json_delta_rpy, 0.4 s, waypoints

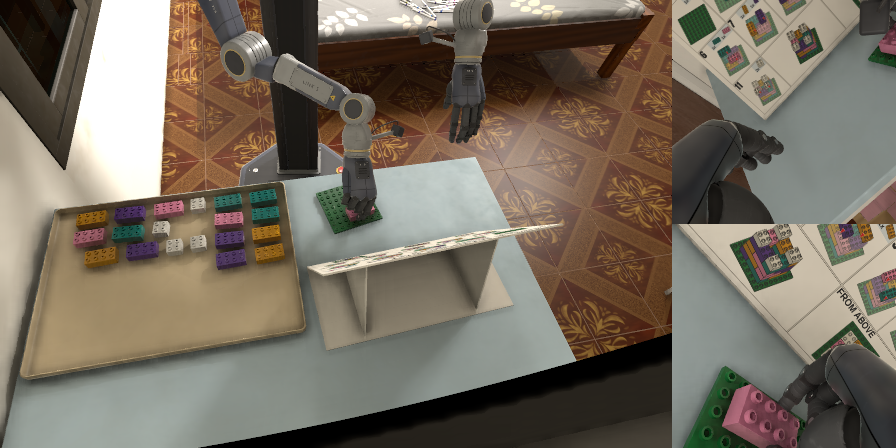R 494 174 27, 10 -18 -98, 97 24 6, 13, tips 11 28 124, 16 67 125, 6 44 63, -10 43 55, -22 42 51. L 301 410 133, 0 0 -100, -100 0 0, 96, tips 15 12 123, 21 -106 124, 4 -106 125, -12 -107 122, -28 -104 102. Base. Camera 1063 82 836, -55 4 -84, 2 100 4

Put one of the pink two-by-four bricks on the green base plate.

{"right": {"position": {"x": -0.2, "y": -1.0, "z": -3.8}, "rotation": {"roll": -0.4, "pitch": 0.7, "yaw": 0.2}, "grip": 0.00, "thumb": {"thumb_x": 6.9, "thumb_y": 33.0, "thumb_z": -12.7}, "index": {"index_x": 4.3, "index_y": -32.0, "index_z": -13.4}, "middle": {"middle_x": 0.0, "middle_y": 0.0, "middle_z": -0.1}, "ring": {"ring_x": -0.2, "ring_y": 0.3, "ring_z": -0.1}, "little": {"little_x": 0.4, "little_y": 0.0, "little_z": -0.1}}, "left": {"position": {"x": 2.1, "y": 1.1, "z": -1.2}, "rotation": {"roll": 0.0, "pitch": 0.2, "yaw": 0.0}, "thumb": {"thumb_x": 0.0, "thumb_y": -0.2, "thumb_z": 0.1}, "index": {"index_x": 0.0, "index_y": 0.3, "index_z": 0.1}, "middle": {"middle_x": 0.0, "middle_y": 0.2, "middle_z": 0.0}, "ring": {"ring_x": -0.1, "ring_y": 0.0, "ring_z": 0.0}}, "base": {"forward": 0.1, "left": -0.1, "turn_left": 0.0}}
